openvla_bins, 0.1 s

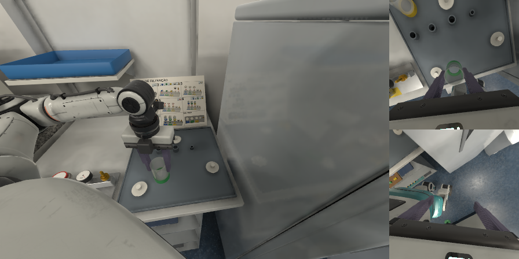R 255 236 23, 0 76 64, 85 34 -40, 128. L -123 129 448, 0 76 64, 100 3 -4, 55. Base. Head 31 40. Camera 1374, 0 -77 -64

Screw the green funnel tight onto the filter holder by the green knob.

128 128 128 128 128 128 255 115 118 122 128 124 125 89 128 128 128 128 128
